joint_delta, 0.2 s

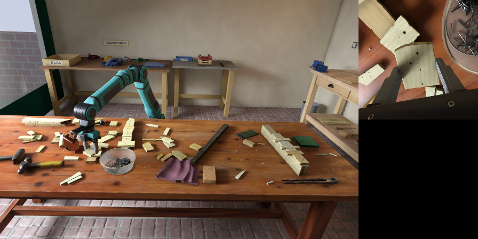R joints 18 27 74 0 78 6, 879 -268 855, 0 0 -100, 40 92 0, 57. Base. Camera 1891 183 1543, -90 1 -44, 0 100 4

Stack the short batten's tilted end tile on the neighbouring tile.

R502490516500494328490 B500500500
